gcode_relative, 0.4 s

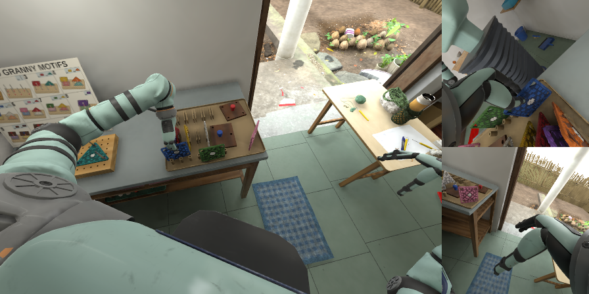R 421 -338 175, -15 40 -90, 94 34 0, 81, tips 13 -10 103, 18 89 104, 3 90 105. L 344 311 96, 0 0 -100, 85 53 0, 2, tips 13 -29 104, 18 -45 105, 3 -43 106. Base. Head 20 54. Camera 103 25 617, 48 20 -85, 34 -94 -3

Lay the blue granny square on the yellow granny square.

T2 G91 G1 X-0.2 Y1.6 Z31.6 A0.9 B-1.2 C-0.5 S0.0
